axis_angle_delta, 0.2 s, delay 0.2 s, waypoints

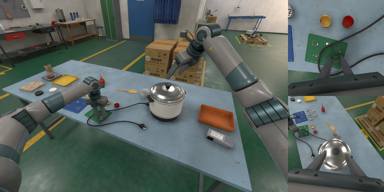R 780 36 316, 33 38 -87, 76 -65 0, 78. L 623 467 15, 0 0 -100, 12 -99 0, 34. Camera 140 26 639, 76 22 -61, 28 -96 0

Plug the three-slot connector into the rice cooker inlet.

right position: 0.0 0.1 0.0; rotation: -0.08 0.95 0.31 0.2; gripper: 7.8
left position: 0.1 0.0 4.8; rotation: -0.45 0.46 -0.77 0.1; gripper: 4.5
